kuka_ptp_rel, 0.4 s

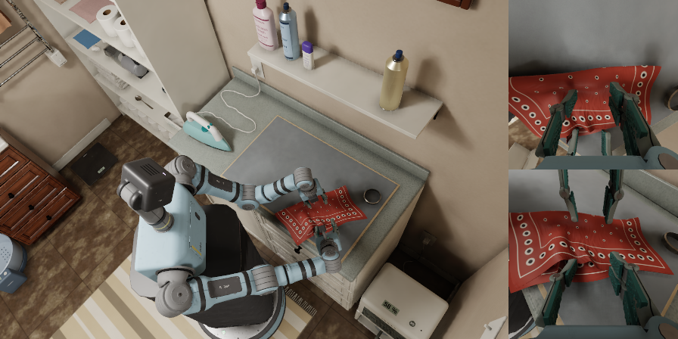R joints 51 -13 30 43 -75 80, 511 80 896, 2 77 -63, 98 10 16, 54. L joints 37 -5 85 -7 -112 -79, 491 188 919, 16 3 -99, 96 20 17, 54. Torso joints 387. Camera 453 -453 2319, -12 51 -85, 98 -6 -18

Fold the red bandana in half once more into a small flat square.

R: PTP_REL {A1 -0.21, A2 0.05, A3 0.45, A4 -0.01, A5 -0.21, A6 0.11}
L: PTP_REL {A1 -0.21, A2 3.89, A3 0.57, A4 3.44, A5 -0.92, A6 1.44}
